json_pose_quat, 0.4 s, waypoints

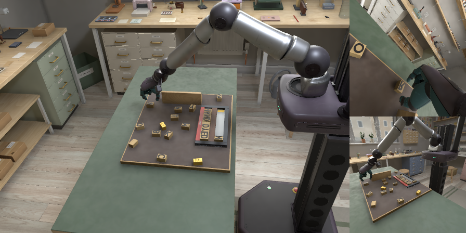R 723 -154 78, -1 -25 -97, 100 -3 -1, 27, tips 15 18 124, 15 76 125, 7 43 74, -10 40 66, -21 39 60. Base. Camera 336 1000 901, 18 -77 -62, -98 -18 -7
{"arm": {"position": [0.723, -0.154, 0.078], "rotation": [0.086, 0.712, 0.691, -0.092], "gripper": 0.027, "thumb": [0.015, 0.018, 0.124], "index": [0.015, 0.076, 0.125], "middle": [0.007, 0.043, 0.074], "ring": [-0.010, 0.040, 0.066], "little": [-0.021, 0.039, 0.060]}, "base": [0.000, 0.000, 0.000]}

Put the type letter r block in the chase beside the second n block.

{"arm": {"position": [0.735, -0.161, 0.069], "rotation": [0.090, 0.713, 0.690, -0.092], "middle": [0.006, 0.043, 0.073], "little": [-0.021, 0.039, 0.059]}}
